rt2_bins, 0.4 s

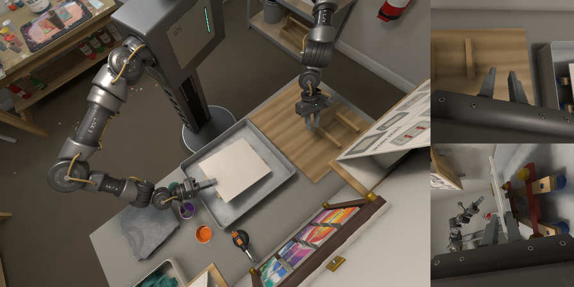R 461 -364 123, 51 81 -28, -9 -28 -96, 16. L 653 71 145, 49 -29 -82, -51 -86 0, 24. Base. Camera 645 -405 915, -33 21 -92, 78 62 -14

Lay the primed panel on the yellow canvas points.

0 129 129 125 111 133 128 166 128 128 128 128 128 128 200 128 128 128
